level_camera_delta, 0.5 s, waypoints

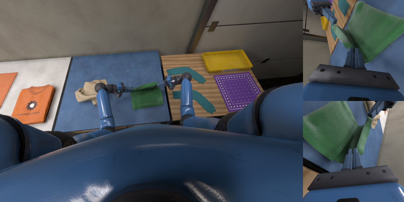R 62 722 445, -82 57 9, -53 -80 29, 4. L -167 721 402, 78 57 27, -44 80 -41, 5. Base. Head -6 67. Camera 1635, 0 92 39, 100 0 0

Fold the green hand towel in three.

R503504485516485499502 L502504484516516505501 B500500500
